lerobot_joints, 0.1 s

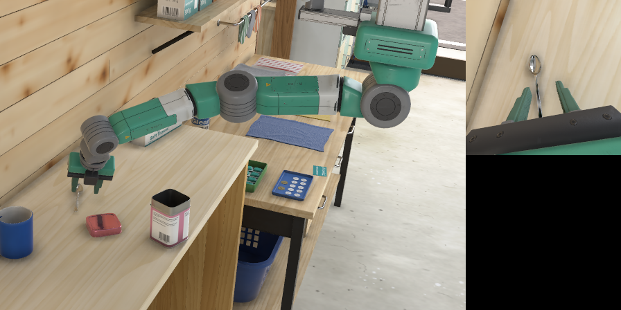R joints -5 87 -115 35 -102 73 -69, 707 161 42, 33 -36 -87, -87 -47 -13, 46. Torso joints 407. Base. Camera 26 1631 919, 18 -89 -43, -97 -24 9
{"j1.pos": -4.8, "j2.pos": 86.8, "j3.pos": -114.9, "j4.pos": 35.4, "j5.pos": -101.6, "j6.pos": 73.5, "j7.pos": -69.1, "grip.pos": 42, "t1.pos": 406.9, "forward.pos": 0.0, "left.pos": 0.0, "turn_left.pos": 0.0}

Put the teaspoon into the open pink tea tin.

{"j1.pos": -5.9, "j2.pos": 85.9, "j3.pos": -115.5, "j4.pos": 34.0, "j5.pos": -103.1, "j6.pos": 69.1, "j7.pos": -75.5, "grip.pos": 28, "t1.pos": 406.9, "forward.pos": 0.0, "left.pos": 0.0, "turn_left.pos": 0.0}
